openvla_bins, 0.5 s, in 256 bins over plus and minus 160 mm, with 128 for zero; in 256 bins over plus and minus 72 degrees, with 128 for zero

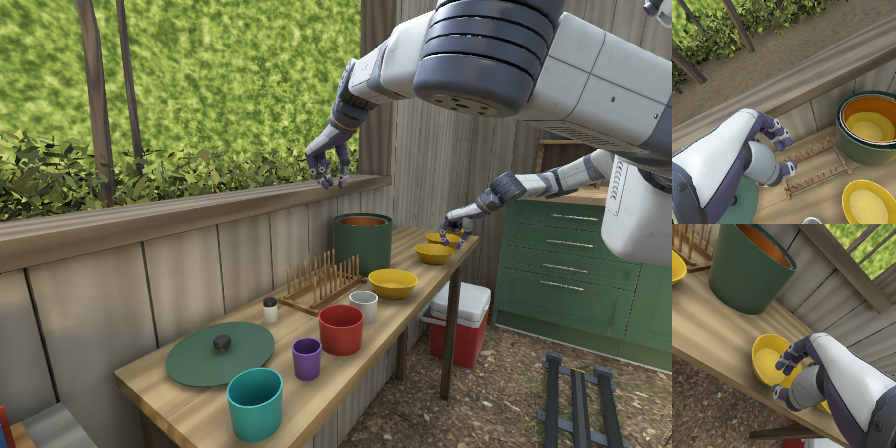R 361 59 985, -12 94 31, -82 -27 51, 20, tips 15 29 124, 24 64 125, 7 64 125, -10 40 66, -21 39 60. L -4 -94 719, 15 89 43, 83 13 -55, 20, tips 15 -29 124, 24 -64 125, 6 -64 125, -10 -40 66, -21 -39 60. Base. Camera 362, 0 -97 -24

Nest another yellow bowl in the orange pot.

128 150 133 128 128 128 29 128 131 128 128 125 128 128 125 128 128 128 128 128 128 128 128 128 128 128 128 128 53 128 128 128 128 128 128 128 128 128 128 128 128 128 128 128 128 128 128
